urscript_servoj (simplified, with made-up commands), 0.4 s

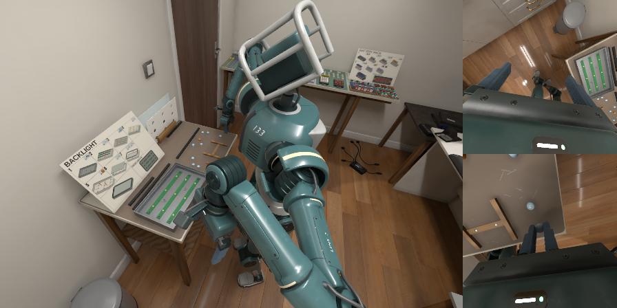R joints 15 113 -82 119 76 -23 48, 139 -509 56, 0 0 -100, -50 -87 0, 16. L joints 110 84 -75 136 -76 109 -104, 303 330 385, 22 10 -97, 38 -92 0, 110. Torso joints 489. Base. Camera 297 562 884, -13 -71 -69, -99 13 5
right: servoj([0.2614, 1.9679, -1.4368, 2.0795, 1.3348, -0.3931, 0.8291])
right: rq_move(218)
left: servoj([1.9254, 1.4622, -1.3101, 2.3763, -1.3280, 1.9064, -1.8194])
left: rq_move(0)
set_torso([0.489])
set_base([0.000, 0.000, 0.0000])

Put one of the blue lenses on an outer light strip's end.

right: servoj([0.3454, 1.8618, -1.2613, 2.3154, 1.0839, -0.7396, 1.2483])
right: rq_move(225)
left: servoj([1.9257, 1.4625, -1.3097, 2.3769, -1.3269, 1.9067, -1.8192])
